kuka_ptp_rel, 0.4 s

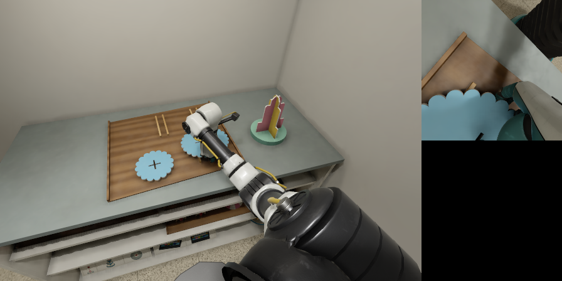R joints 21 29 82 27 -102 -158, 468 -473 37, 57 -28 -77, -69 34 -64, 44, tips 15 18 124, 23 77 125, 6 76 125, -10 40 66, -21 39 60. Torso joints 433. Base. Head -45 45. Camera 48 -62 679, 50 -50 -71, -71 -71 0

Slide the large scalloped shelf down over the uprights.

PTP_REL {A1 -5.80, A2 1.13, A3 6.99, A4 0.04, A5 3.69, A6 3.09}
GRIP(24.6)
SET_thumb({thumb_x 0.8, thumb_y 14.1, thumb_z -2.3})
SET_index({index_x 0.1, index_y -5.3, index_z -1.1})
SET_middle({middle_x 0.0, middle_y -6.9, middle_z -1.3})
SET_ring({ring_x 0.1, ring_y -0.1, ring_z -3.2})
SET_little({little_x 0.3, little_y 0.0, little_z -2.7})
